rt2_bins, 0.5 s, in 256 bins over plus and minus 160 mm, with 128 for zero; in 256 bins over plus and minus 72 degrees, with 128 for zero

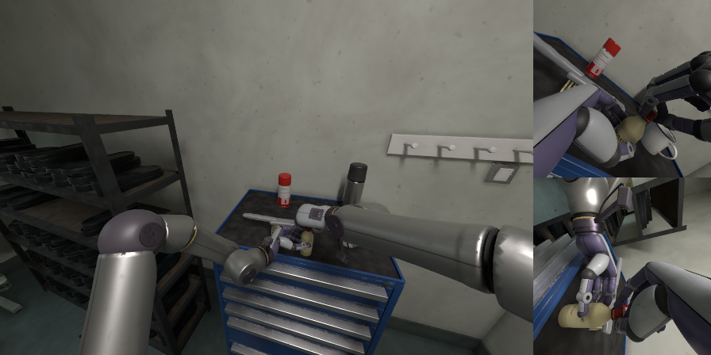R 569 -25 1081, 64 -2 -77, 23 96 16, 1, tips 9 31 136, 23 59 135, 5 39 119, -11 28 71. L 571 -21 1022, 28 -94 -21, -96 -29 -1, 34, tips 17 -26 136, 25 -77 138, 6 -77 139, -14 -74 134. Camera 60 18 1480, 90 17 -40, 19 -98 0

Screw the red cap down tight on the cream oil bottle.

0 127 130 138 128 128 137 238 124 110 132 130 144 134 128 125 123 128 128 130 128 128 128 128 128 128 208 128 128 128 128 128 128 128 128 128 128 128 128
